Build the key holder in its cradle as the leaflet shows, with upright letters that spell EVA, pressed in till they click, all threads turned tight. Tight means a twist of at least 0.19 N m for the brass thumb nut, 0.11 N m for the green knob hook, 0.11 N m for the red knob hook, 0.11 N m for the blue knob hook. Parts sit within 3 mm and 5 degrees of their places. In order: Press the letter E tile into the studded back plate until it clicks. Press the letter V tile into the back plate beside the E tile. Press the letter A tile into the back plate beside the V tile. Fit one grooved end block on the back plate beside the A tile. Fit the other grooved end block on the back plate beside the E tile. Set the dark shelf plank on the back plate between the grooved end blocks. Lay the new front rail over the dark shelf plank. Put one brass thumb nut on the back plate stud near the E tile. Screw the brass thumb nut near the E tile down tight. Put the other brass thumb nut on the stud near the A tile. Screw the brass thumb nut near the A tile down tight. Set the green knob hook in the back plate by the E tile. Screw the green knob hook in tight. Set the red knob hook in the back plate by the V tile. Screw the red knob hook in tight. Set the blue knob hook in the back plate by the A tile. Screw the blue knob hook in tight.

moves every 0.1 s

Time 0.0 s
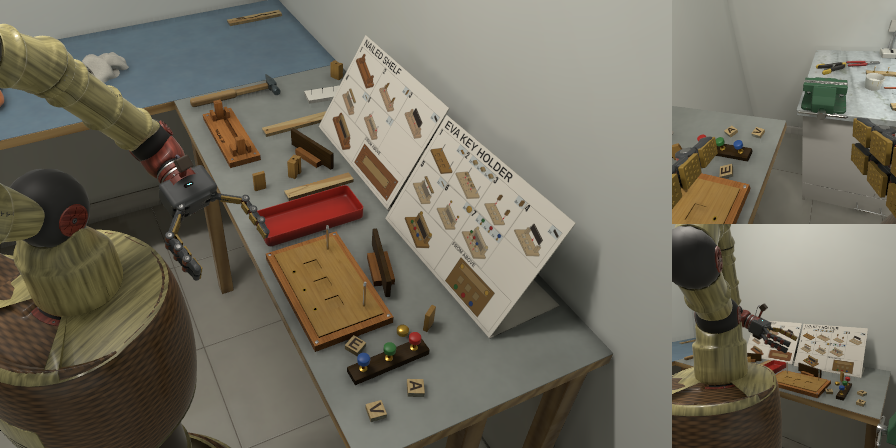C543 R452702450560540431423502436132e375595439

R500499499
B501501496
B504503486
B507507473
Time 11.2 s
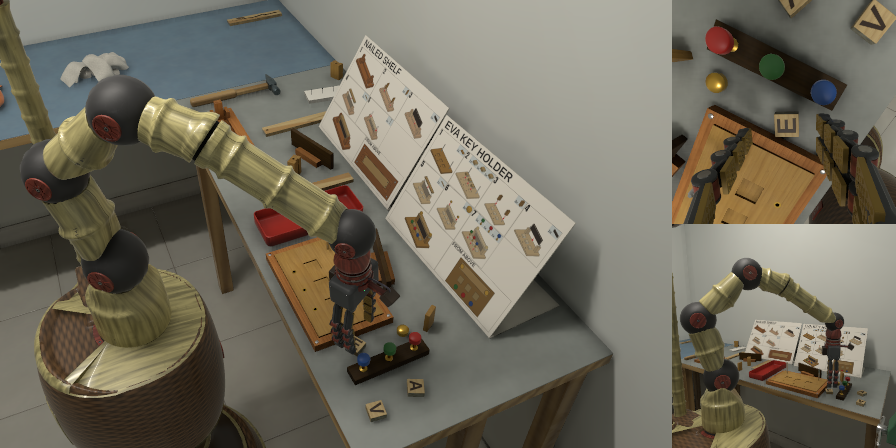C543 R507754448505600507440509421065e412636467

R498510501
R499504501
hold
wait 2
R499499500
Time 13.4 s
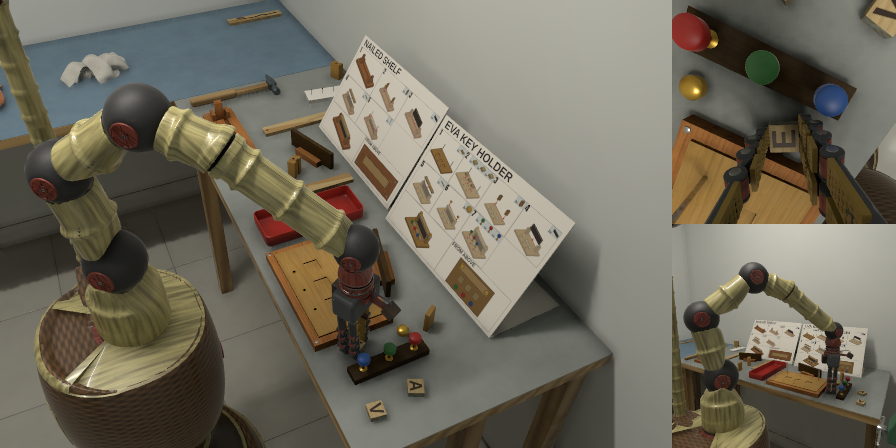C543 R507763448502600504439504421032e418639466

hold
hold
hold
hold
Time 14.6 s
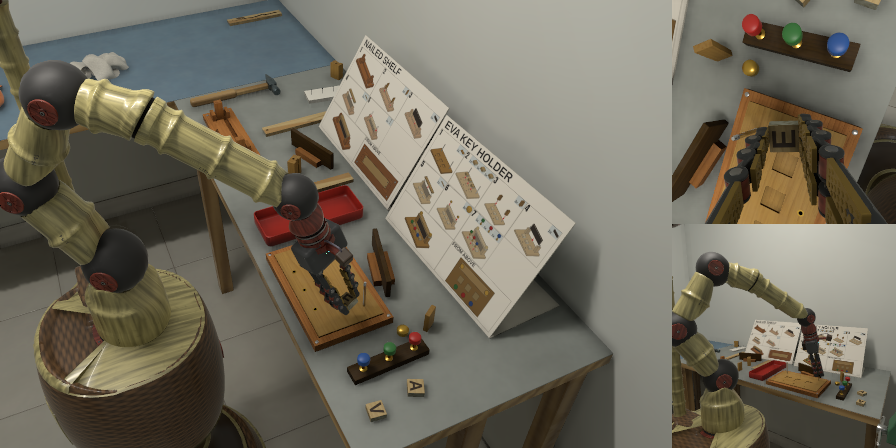C543 R501744465537593500431527433031e381634474

R477496553511511486500
R476500555513511497500
R477504553511511512500
R478508548507510523500
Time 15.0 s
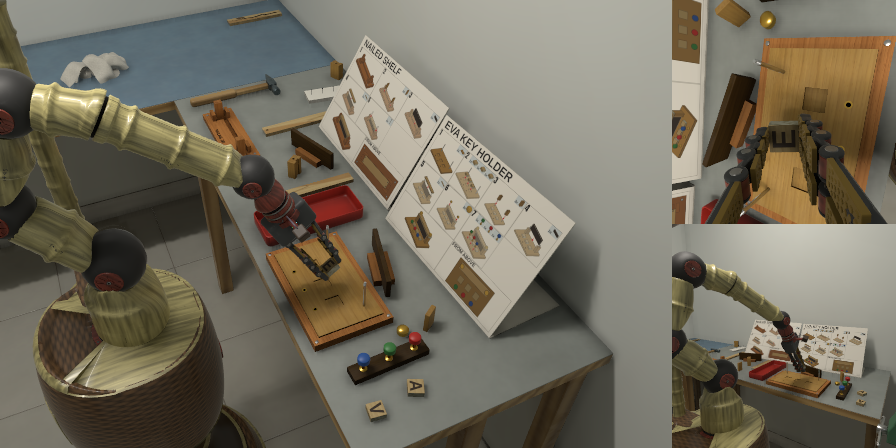C543 R492743484548588505426543449031e367635471

R482513539501508530500
R485518529497507532500
R490520517497504525500
R494519508498502515500
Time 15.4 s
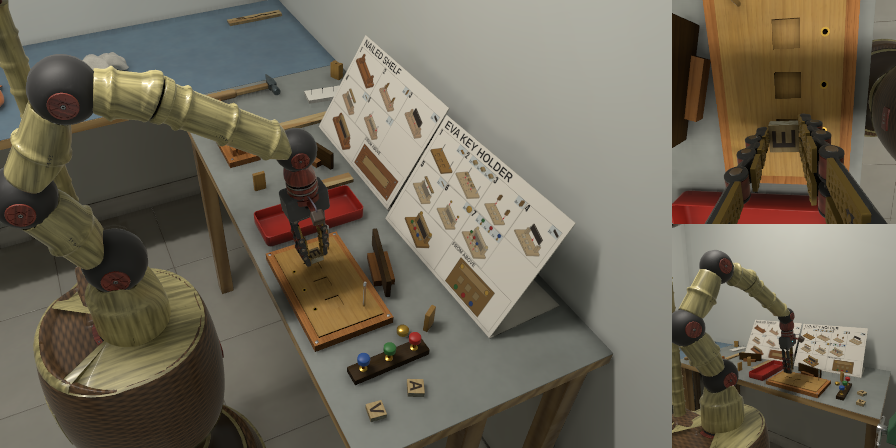C543 R486750500507600501409507459031e391632475

R496511502499500507500
hold
hold
hold
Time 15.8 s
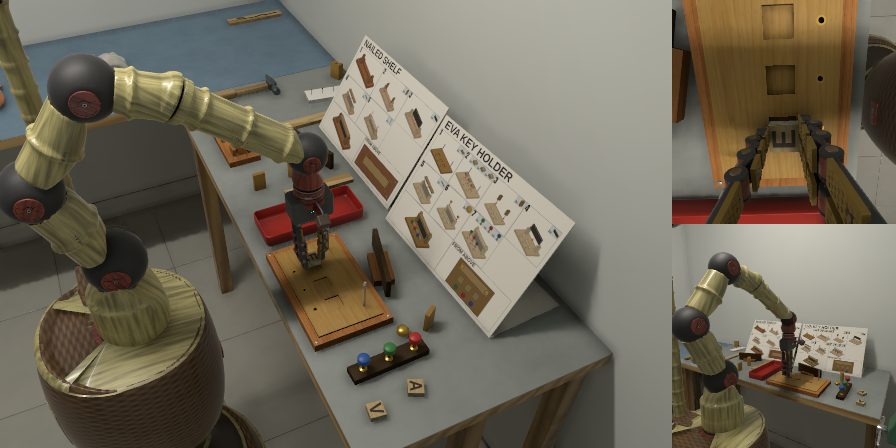C543 R485753501501600500409501459031e396632476

hold
hold
R500499499
R501499499
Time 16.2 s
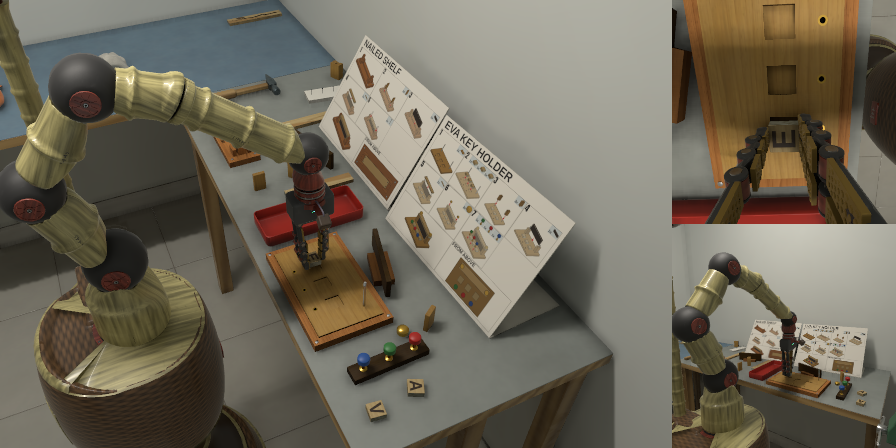C543 R485754501501600500409501459031e396632476

hold
R500498499
hold
hold
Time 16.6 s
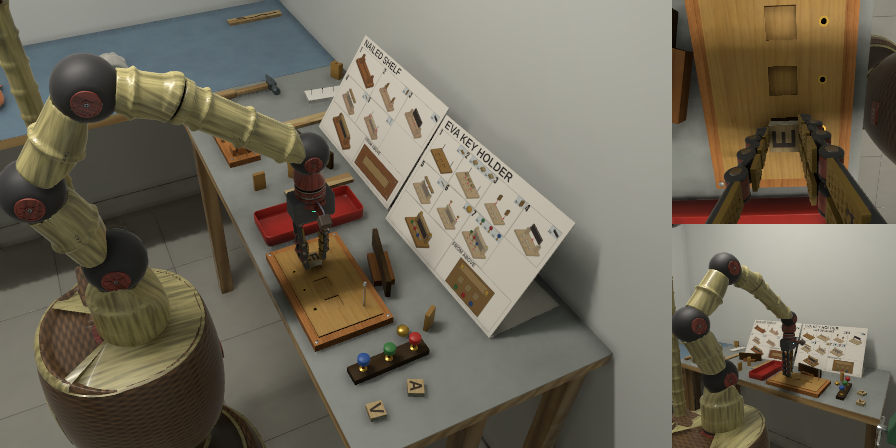C543 R485754501501600500409501459031e396632476

R499501499
R499504499
R499506499
R499505499
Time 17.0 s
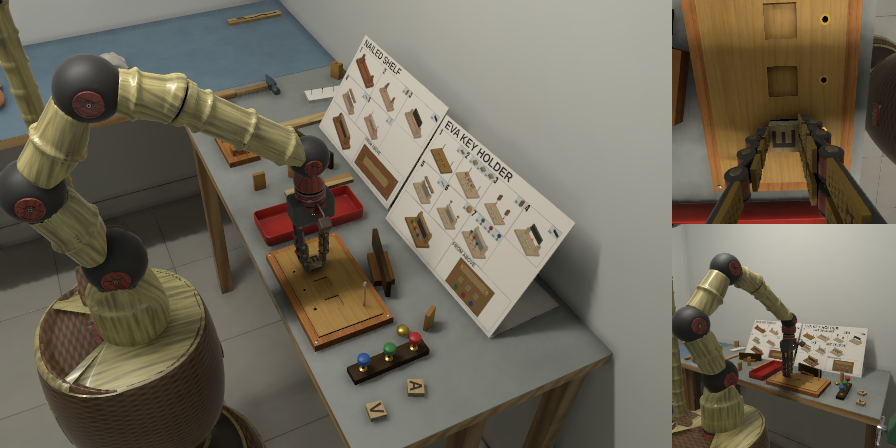C543 R485756501501600500409501459031e397632477

R499503499
R499502499
R499502500
R499502500
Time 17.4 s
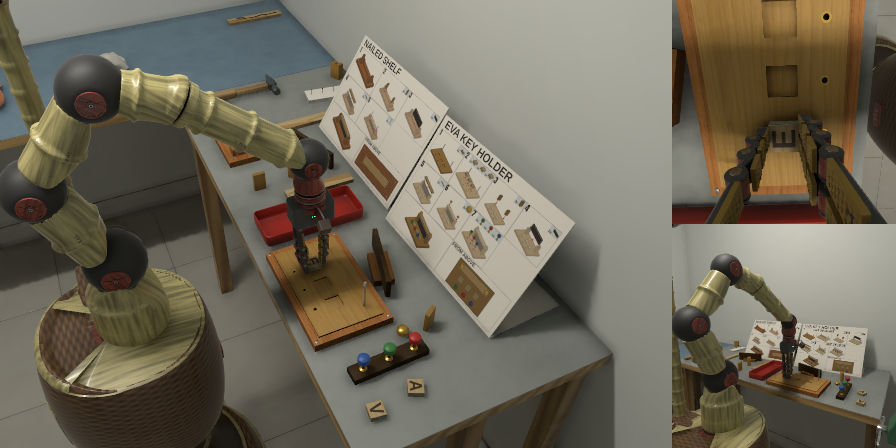C543 R485757501501600500409501459031e398633477

R499504499
R499506499
R499506499
R499508499500501500500
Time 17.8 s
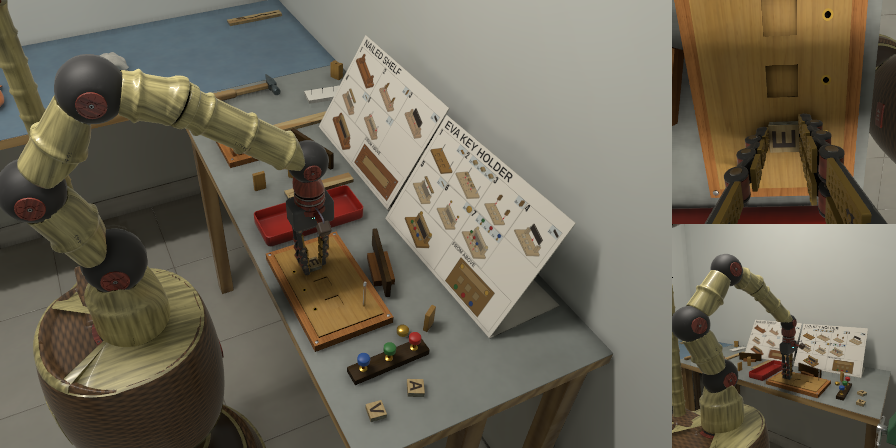C543 R485758501501600501409501459031e398633477

R500508499
hold
hold
R500503499
R499500499500500500513
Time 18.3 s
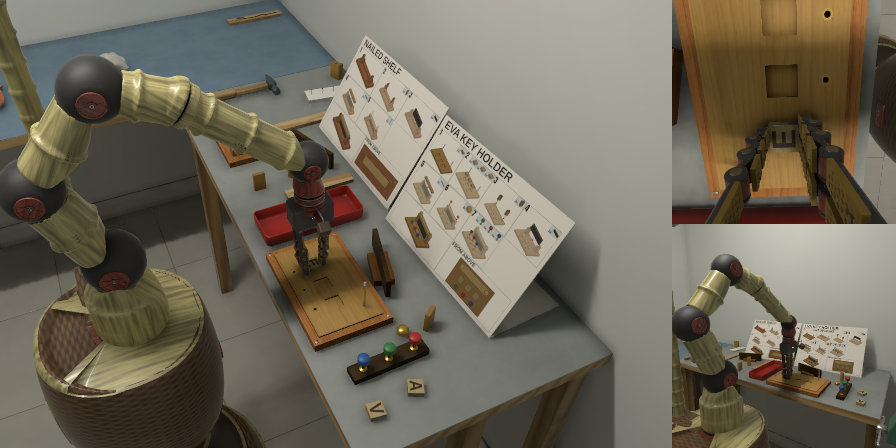C543 R485758501501600501409501459031e399633477

R499499498
hold
hold
R499498499
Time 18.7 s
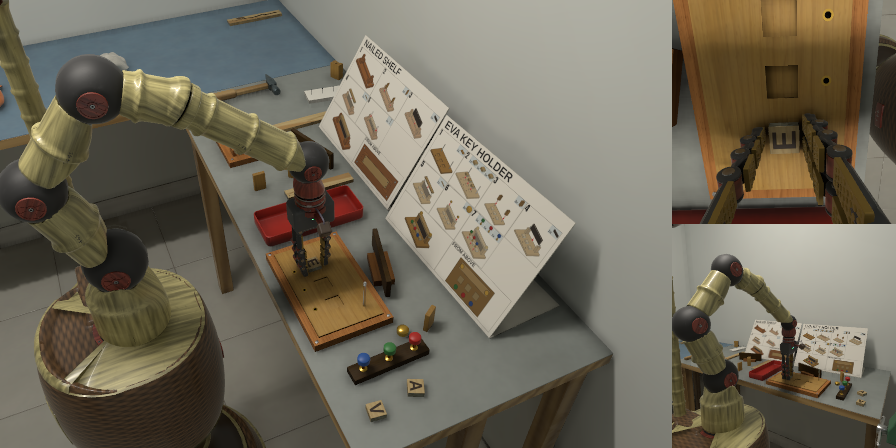C543 R485759501501600501409501459044e398633477

hold
hold
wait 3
R498498499
hold
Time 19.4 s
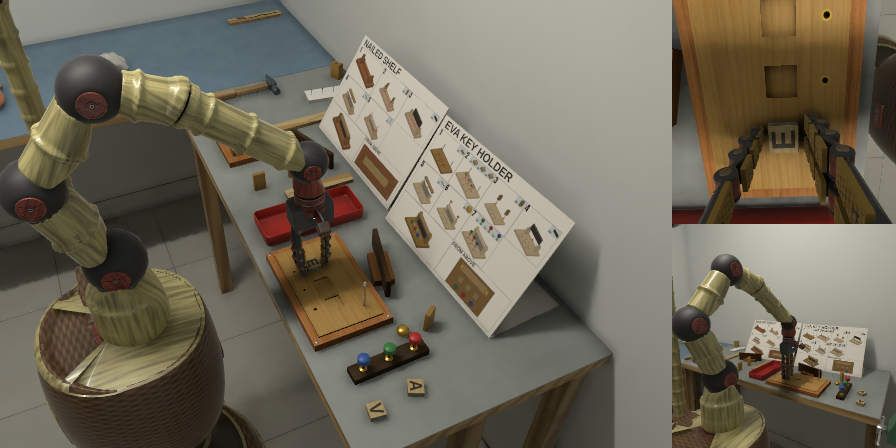C543 R485758501501600501409501460044e398633477

hold
hold
R499488498500500499506
R500476496501500497500
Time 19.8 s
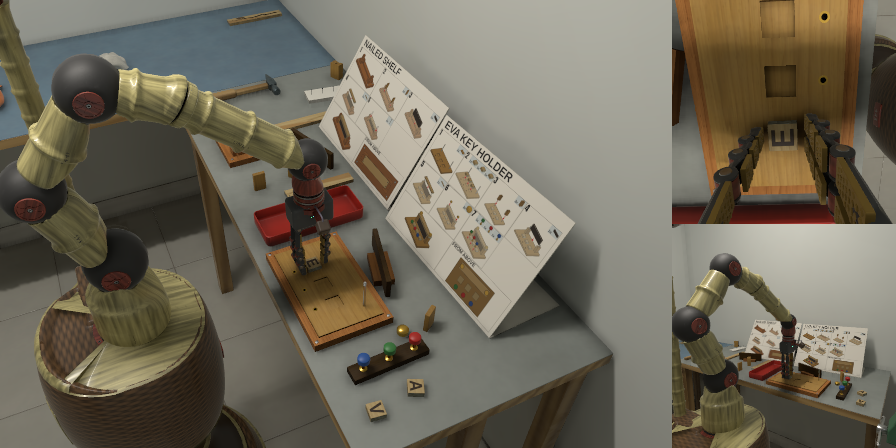C543 R485755501502600501409502459044e397633476

R503466489503501488500
R507465480505502480500
R512468465504503477500
R517475453502503480500
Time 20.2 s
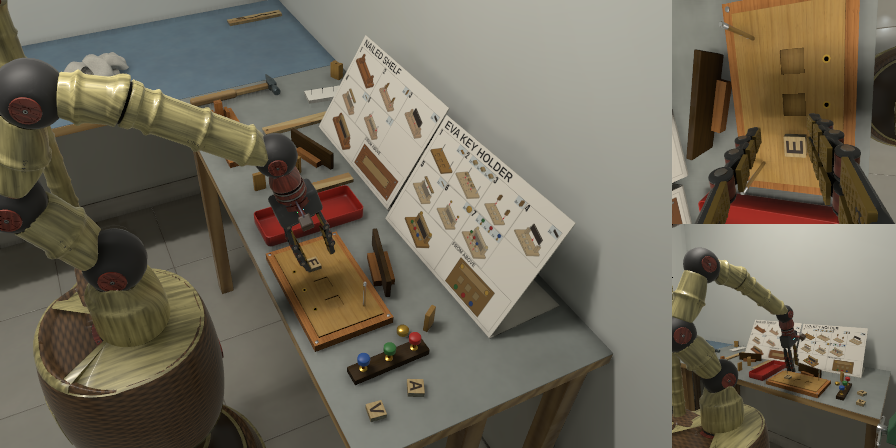C543 R488742490529596505412529463050e376632472

R522484445498503493500
R523490440495504506500
R524494438495504515500
R522497438497503517500
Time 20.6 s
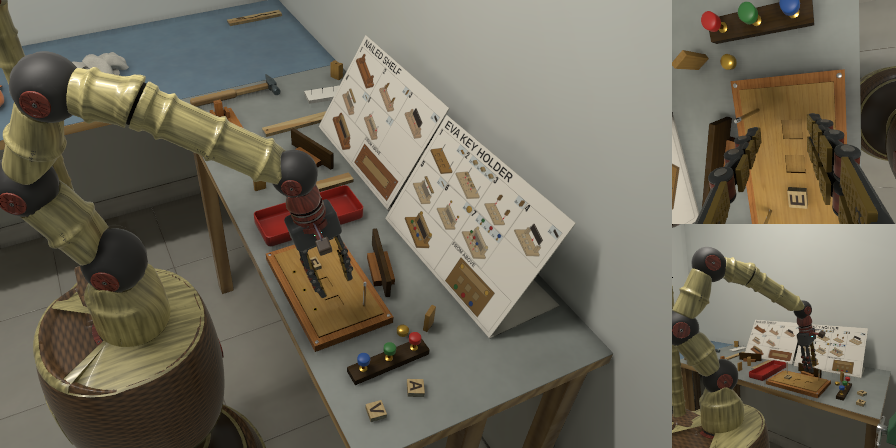C543 R497738466520598501408519466050e383630474

R522499436497503511500
R522500434497504503500
R521502434496504498500
R522505435496503497500
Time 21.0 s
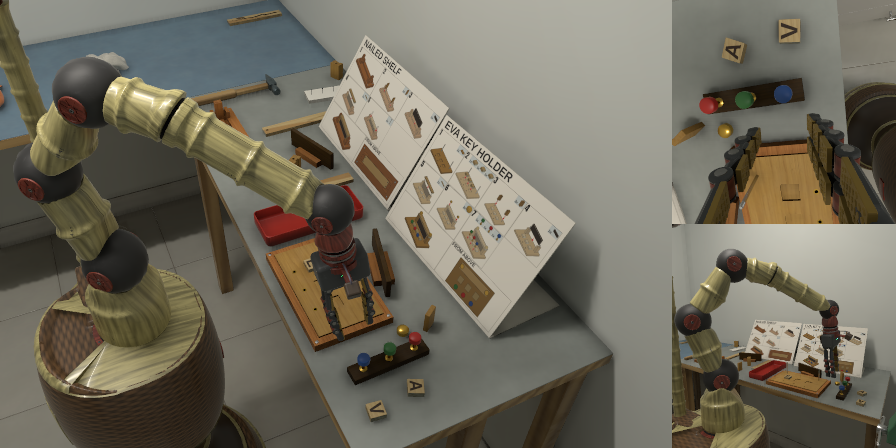C543 R506739438516599497406514470050e400630469

R523511437497503499500
R522518439498503503500
R518528449501503508500
R513536461503503512500
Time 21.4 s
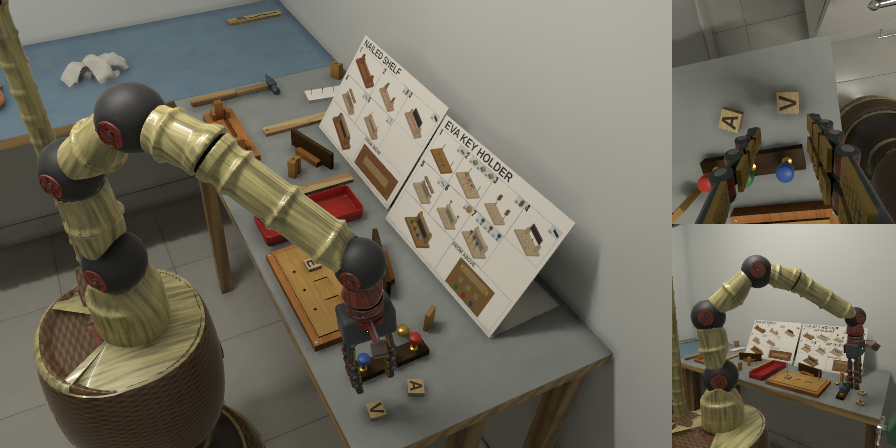C543 R514748415508600498404507474050e418635459

R507536478503502510500
R502529491501500506500
R498514499
R498504501
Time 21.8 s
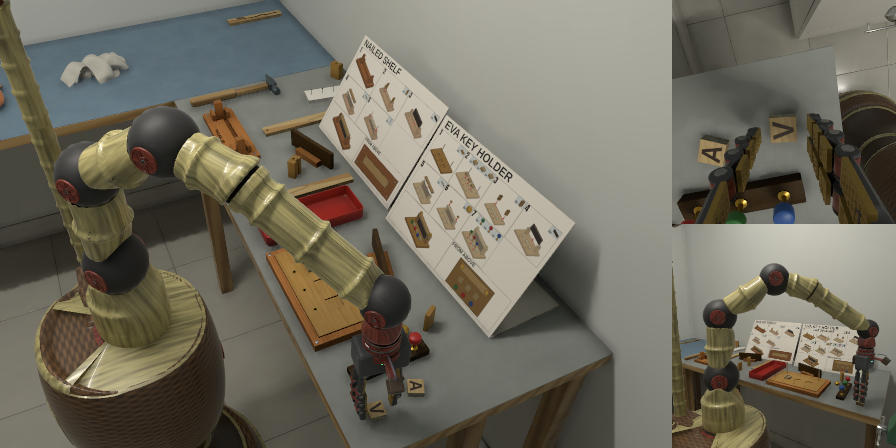C543 R515758411500600500403500474050e430641452

Re507498497
hold
hold
R499504500
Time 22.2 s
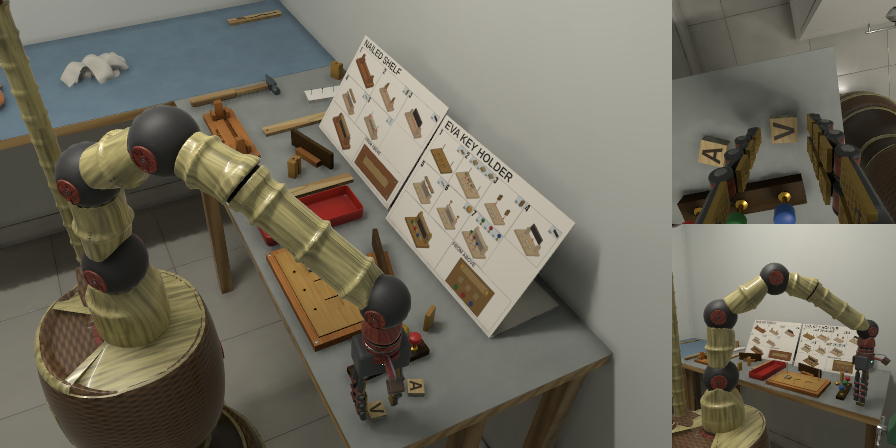C543 R515759410500600500403500474050e430640452

R499508500500499500500
R498511501
R499510501
hold
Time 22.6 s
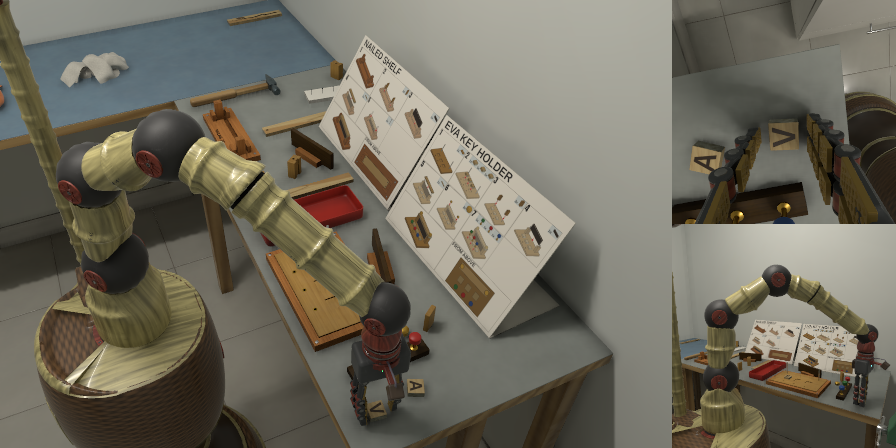C543 R515764411500600500404500474050e432642451

R499500500500500500500
hold
R499498500500500500460
R499498501500500500460
R499498501500500500460
hold
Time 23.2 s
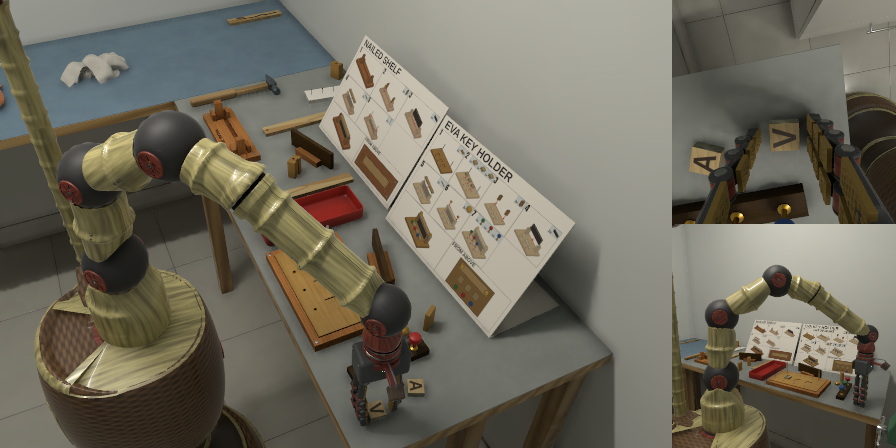C543 R515764411500600500404500474050e433642451

hold
R498498500500500500460
R498498500500500500460
R499498500500500500466
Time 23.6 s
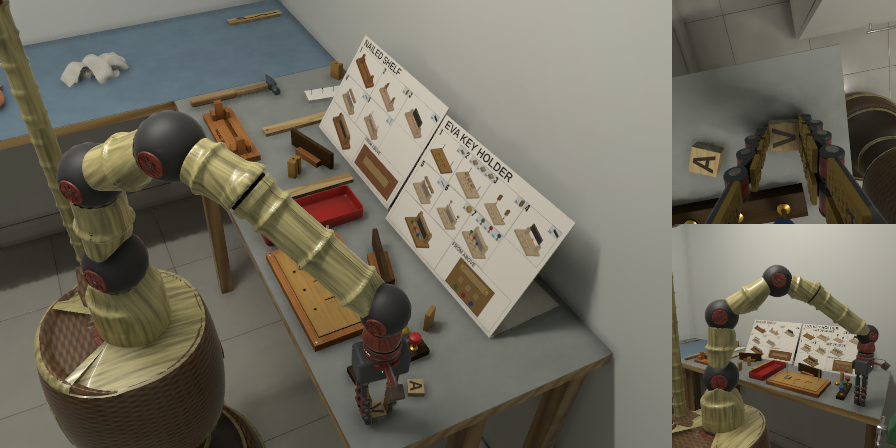C543 R515764411500600500404500473032e433642451

hold
R499499501
hold
hold
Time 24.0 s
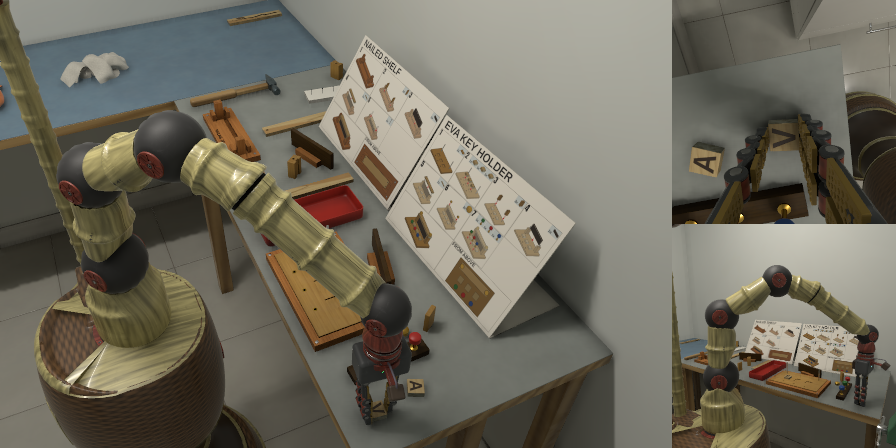C543 R515764411500600500404500474031e433642451

hold
hold
R499488500
R499477501499500498500
R498463504497500492500
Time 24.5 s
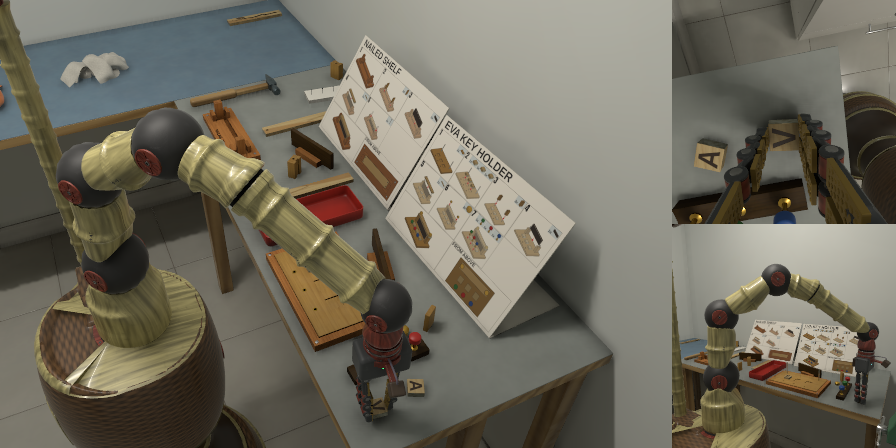C543 R516760410500600500404500474031e431641452

R495458511495499487500
R491458524493498482500
R487465536493497480500
R483474548496497486500
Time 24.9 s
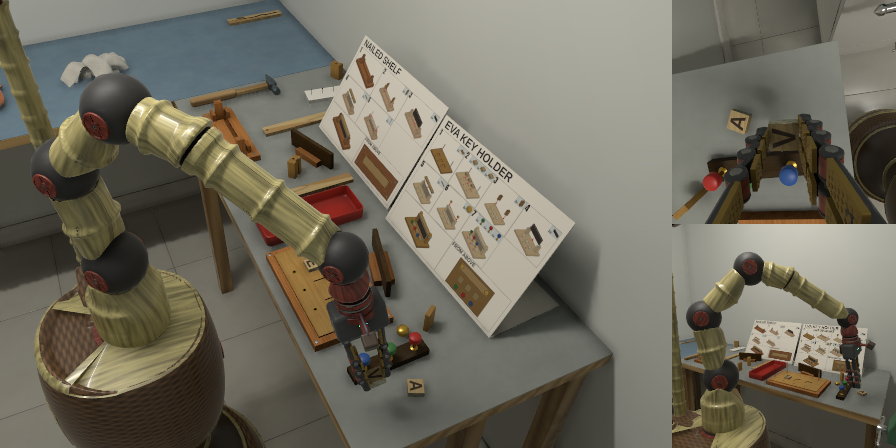C543 R513744420524597490407520470031e408631464

R481482555501497495500
R481490559504496504500
R480494560506496508500
R479496560505496502500
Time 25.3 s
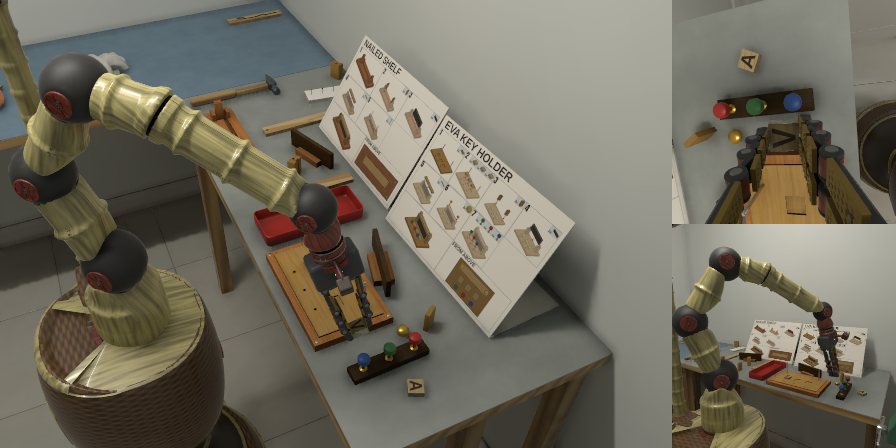C543 R506738444525597493408522466031e394629471

R479498559504497492500
R478501559504497487500
R478504559504496490500
R480510556504496502500
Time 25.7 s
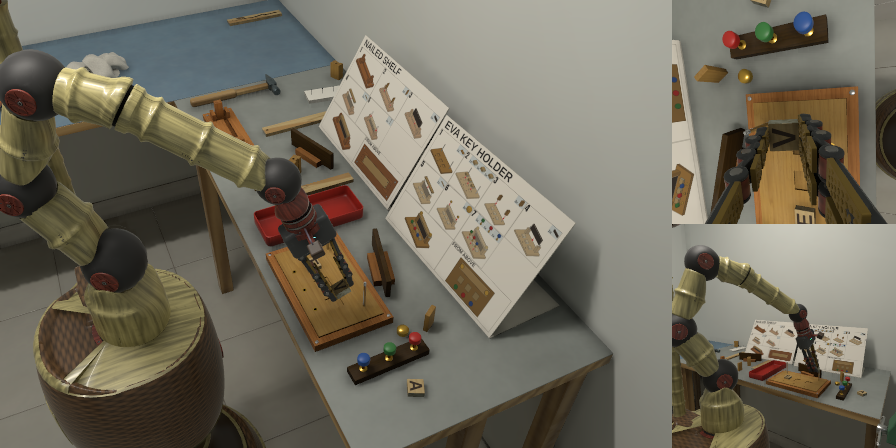C543 R497739469539592498414535463031e376630474

R483516551504496515500
R487523539502497525500
R491527526499498528500
R494528514498499522500
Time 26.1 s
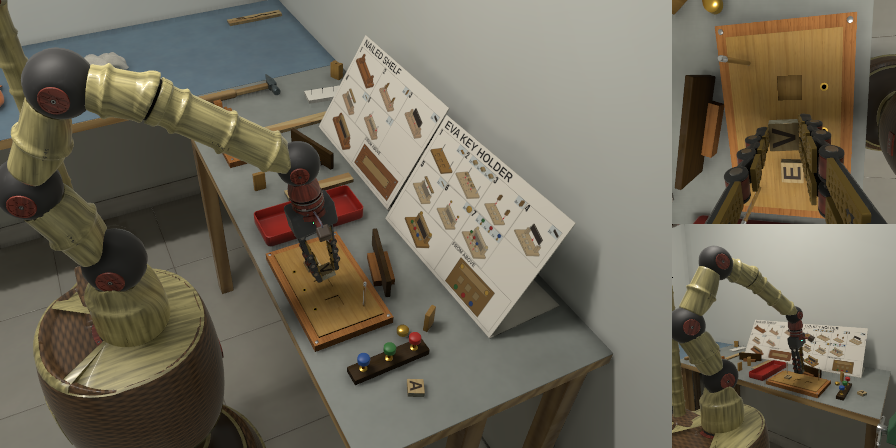C543 R492748486511599501409511460031e392628474

R496525506499500512500
R496514501500500504500
R497504499
hold
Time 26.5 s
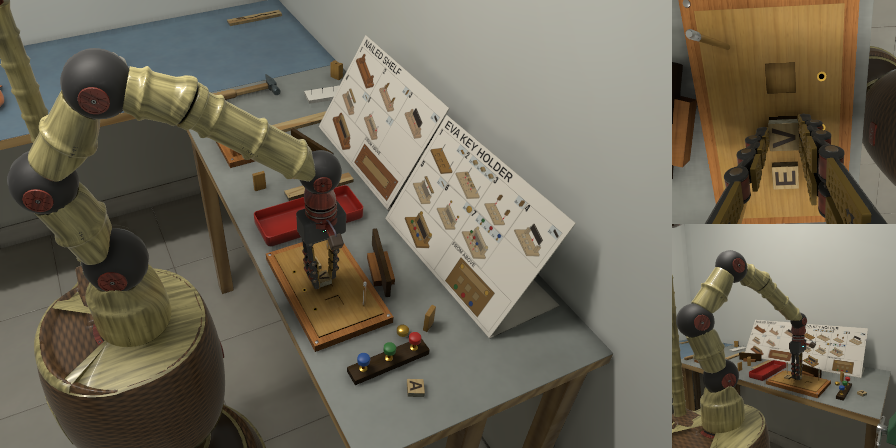C543 R490755488501600500408500460031e401630476

hold
R501499500500500501500
hold
R500500499
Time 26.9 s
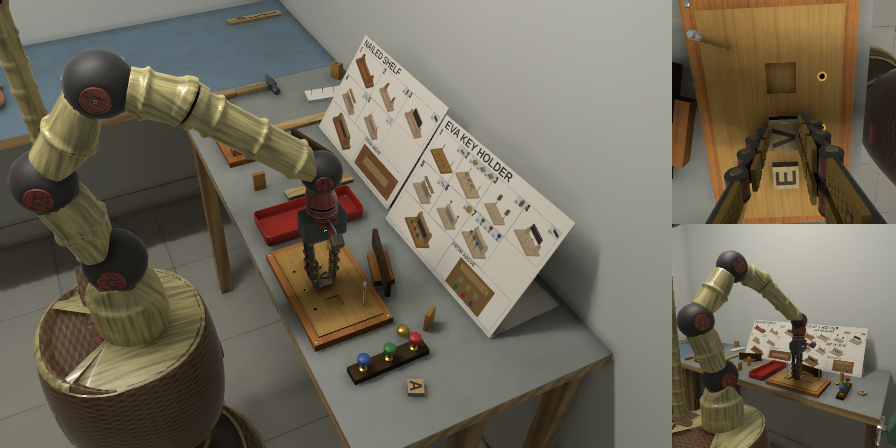C543 R491755488500600500408499460031e402630476

R500502499
R500503499
R500502499
R499502499
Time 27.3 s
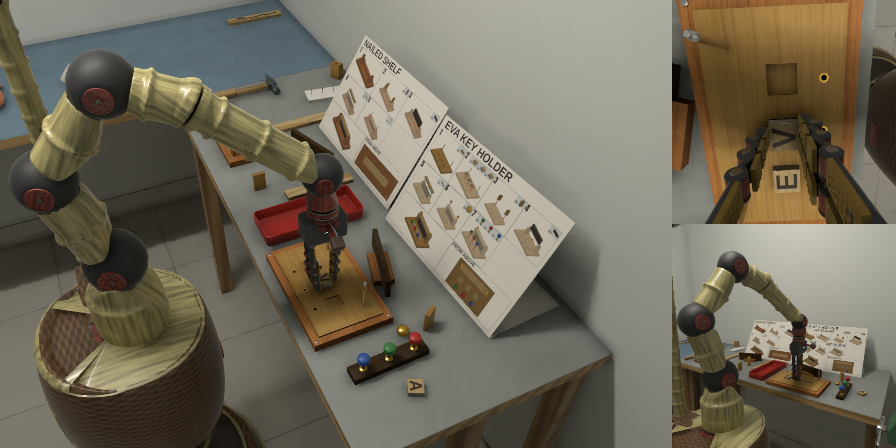C543 R491757488500600500408500460031e403630476

R499502500
R499503500
R499505500
R499506499
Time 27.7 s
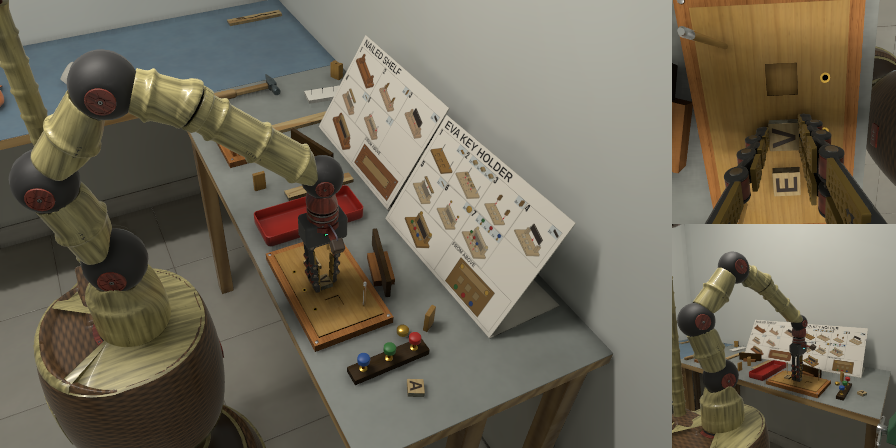C543 R491758488500600500408500460031e404631476

R499508499
R499510499
hold
hold
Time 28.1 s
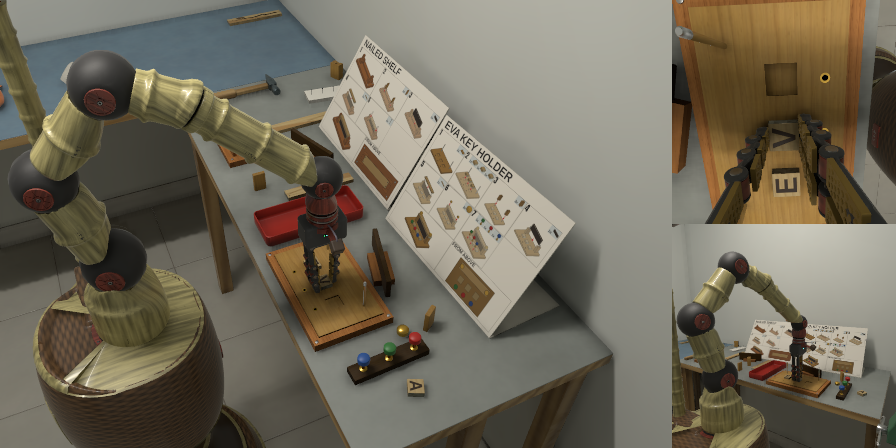C543 R491758488500600500408500460031e405631476

R499504499
R499500499500500500513
R499499499
Re506495501
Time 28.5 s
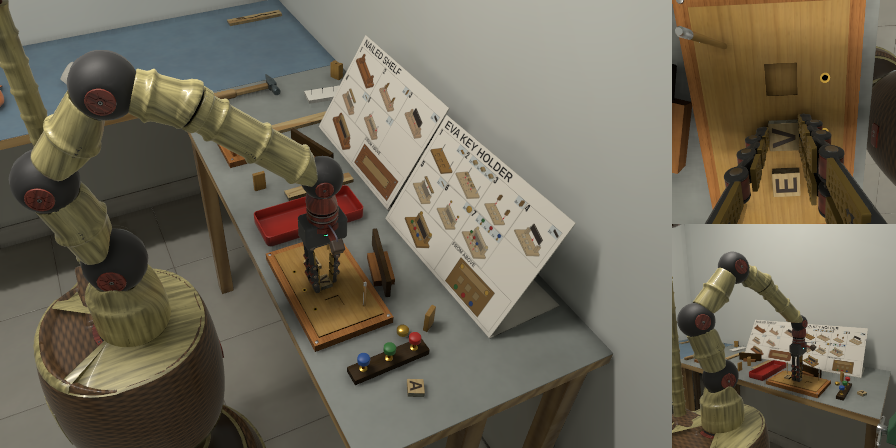C543 R491758488500600500408500460031e404631476

hold
hold
hold
hold
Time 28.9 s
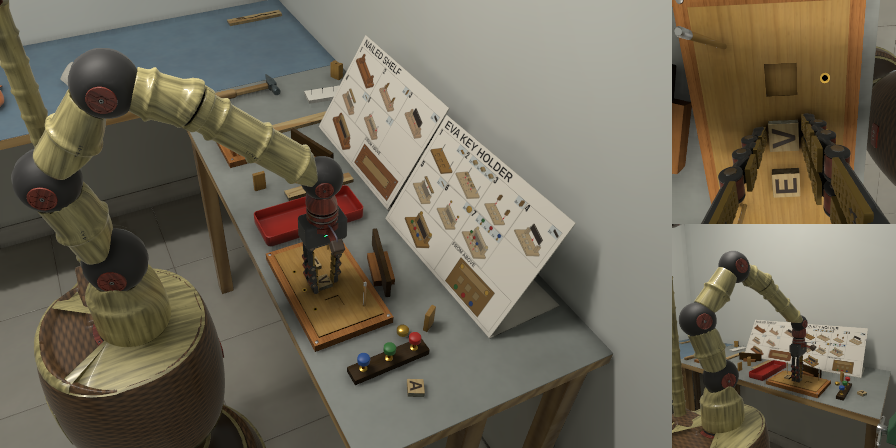C543 R491758488500600500408500460042e404630476

hold
hold
hold
R500488499501500500506
R500478498501501498500
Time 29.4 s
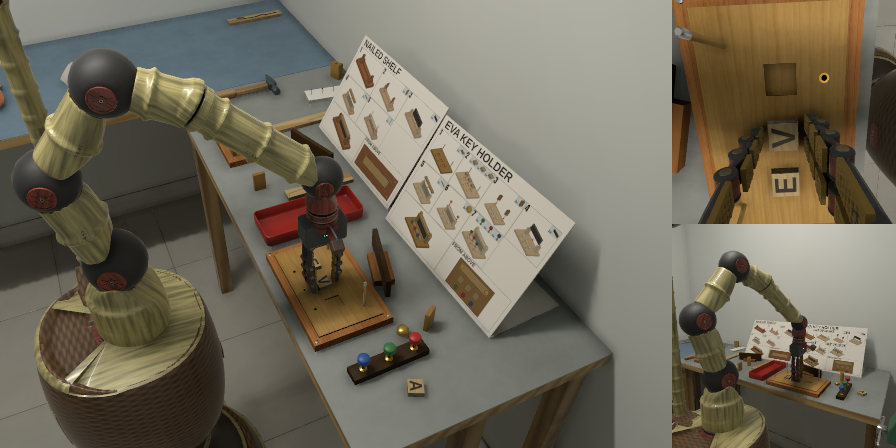C543 R491757488499600500408499460044e404630476

R504468493502502489500
R508466487503504480500
R516468478503506473500
R523475469503508471500
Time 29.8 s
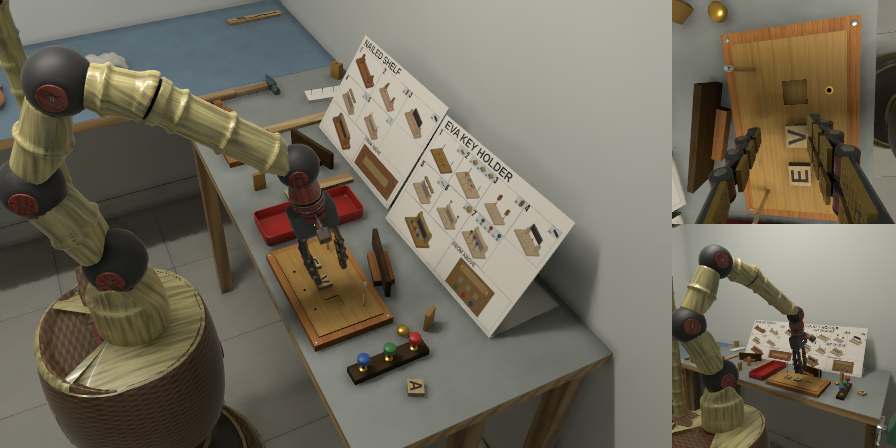C543 R495744483525597503409524465050e385628473

R530483460501509476500
R535487453500510484500
R538492449499511493500
R538496447499511499500
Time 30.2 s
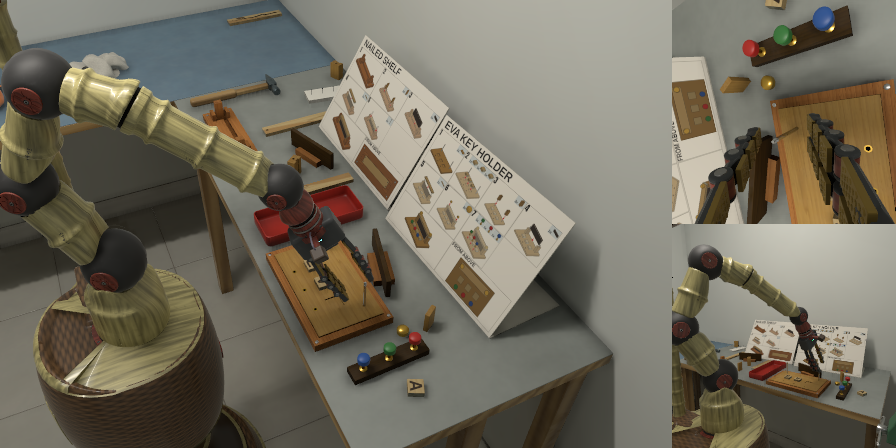C543 R508738464548588499414546478050e383629474

R538499446498510499500
R537502446498510496500
R535505447499510499500
R533509449501510506500
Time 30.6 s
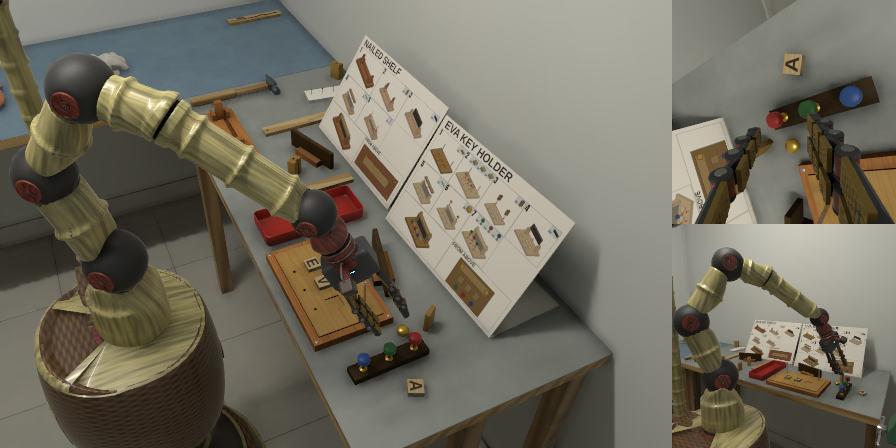C543 R523739442548587491413547489050e399629470

R530515455504509517500e569515478
R525522463506507525500
R518527472507506529500
R511530481507504527500
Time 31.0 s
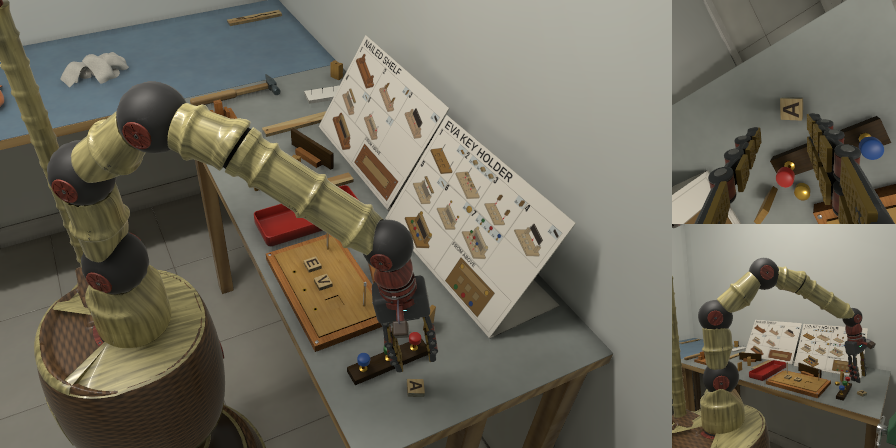C543 R534748426517598496402517502050e430637459

R504529490504502518500
R500524496502501509500
R497512500
hold
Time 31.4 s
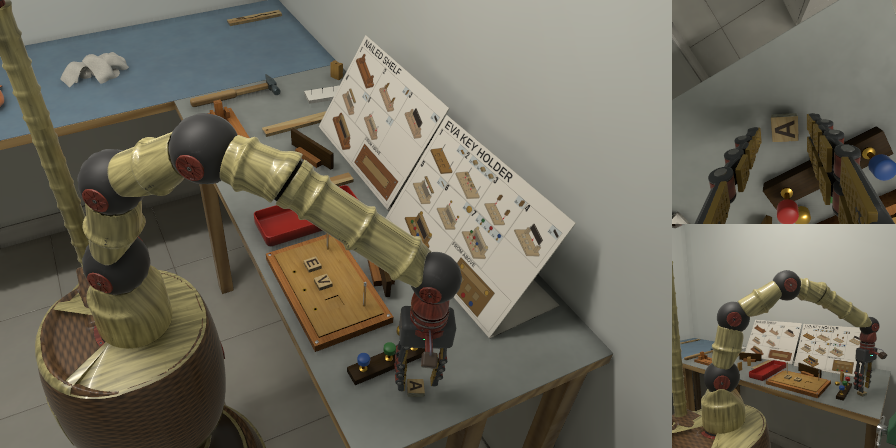C543 R535759423499600501400499505050e444645454

R499499501
hold
hold
hold
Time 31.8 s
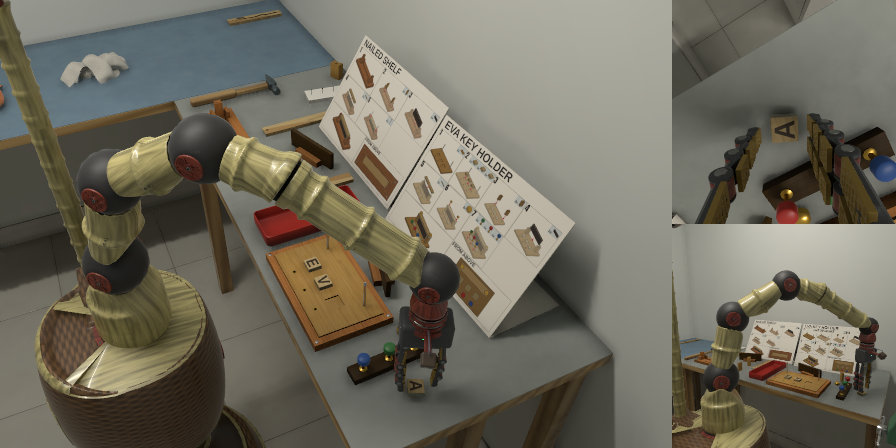C543 R536759423500600501400499505050e444645454

hold
R498497502
hold
hold
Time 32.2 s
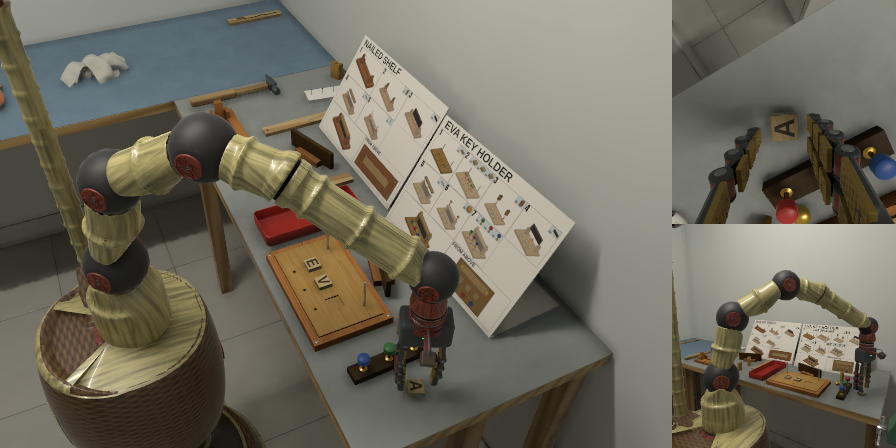C543 R535758423500600501400500505050e444645454

hold
R499503500500499500500
R499508499500498500500
R498511499
R498510500
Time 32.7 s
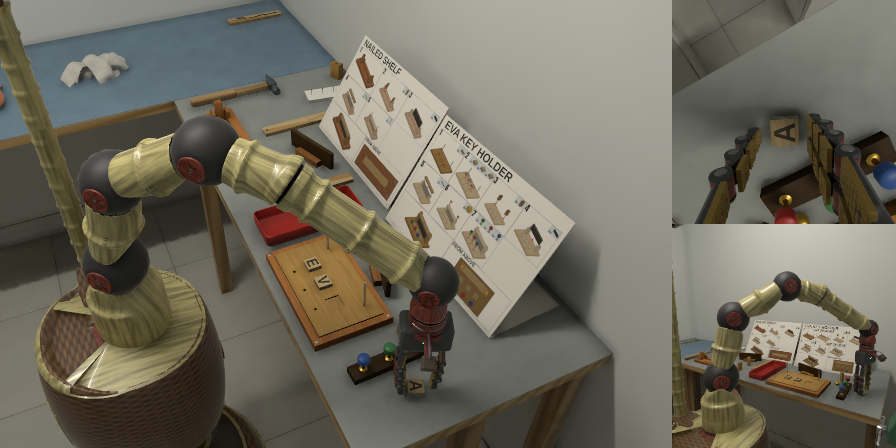C543 R535762423499600501400499503050e445646453

R498505501
hold
hold
R499498500499499499460
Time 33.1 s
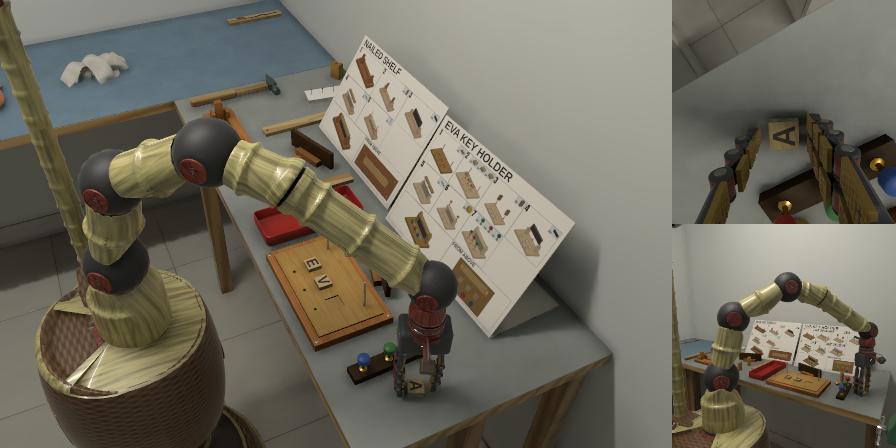C543 R535764423499600501400499503050e445647453

R499498500499499500460
R499498501500500500460
hold
R499498500500500500460
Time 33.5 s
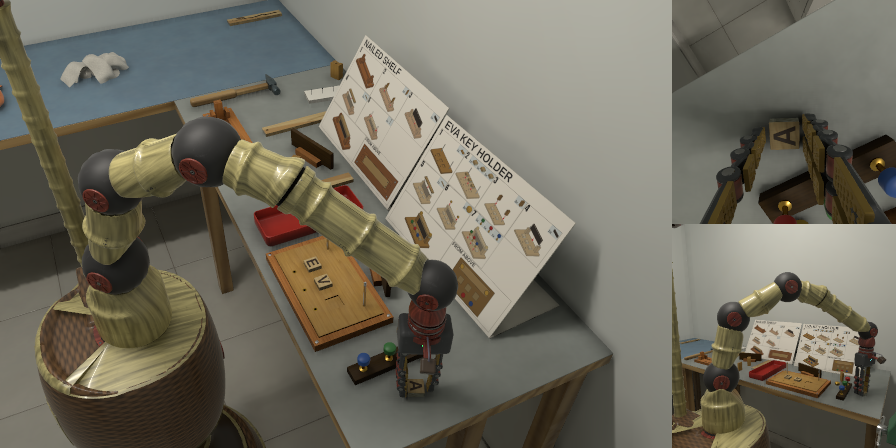C543 R535764423500600500400500503037e445647453

R498498500500500500463
hold
hold
hold
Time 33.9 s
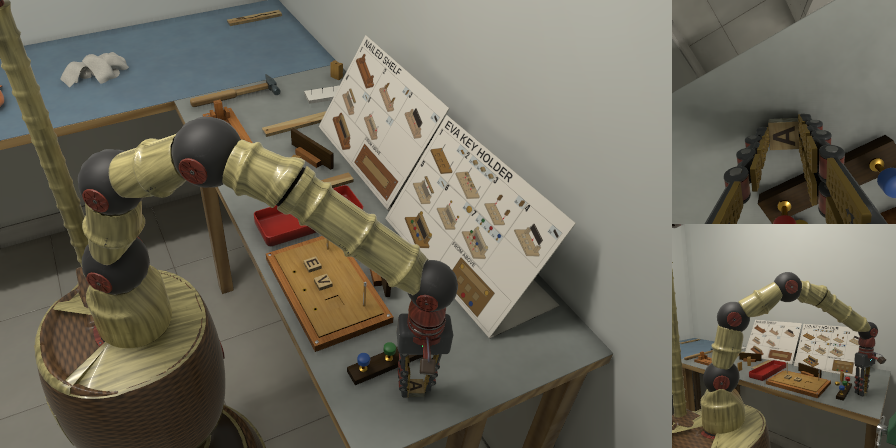C543 R535764423499600500400499503031e445647453

hold
hold
hold
R499487501
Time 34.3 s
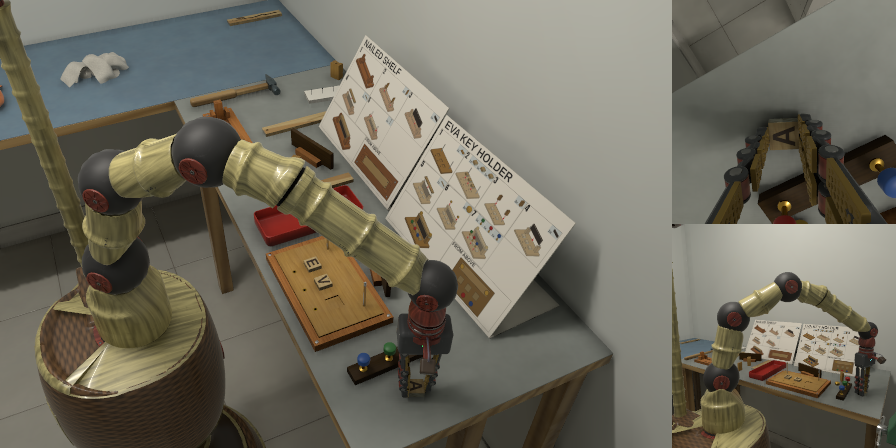C543 R535763423499600500400499503031e445647453

R498475501499500498500
R496462504497498489500
R493457508495496481500
R488459515492495473500
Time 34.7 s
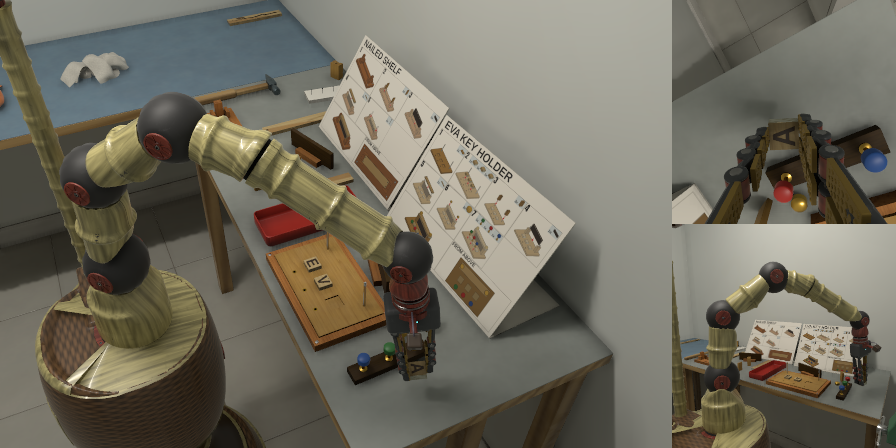C543 R535751425514599496401514500031e432638458

R485468520491494470500
R478477530491492472500
R471482539493490477500
R464488547496489486500
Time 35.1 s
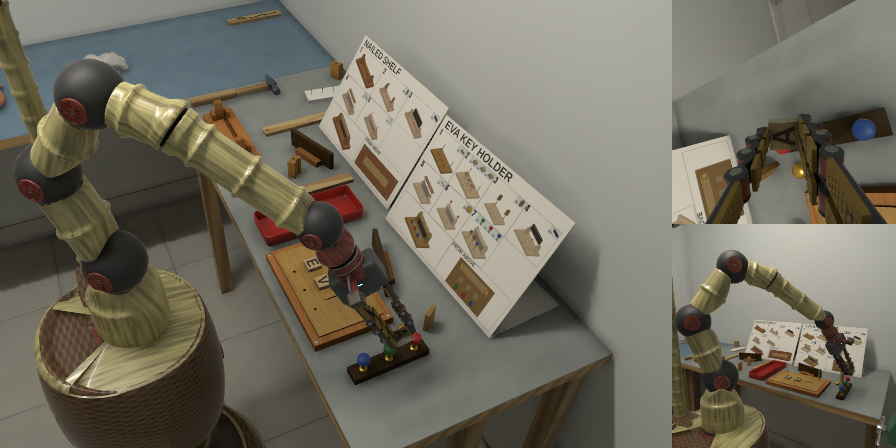C543 R524739439555583488417552483031e401631469

R460492551498489495500
R459497553500489503500
R459503553501489508500
R462509548502489517500
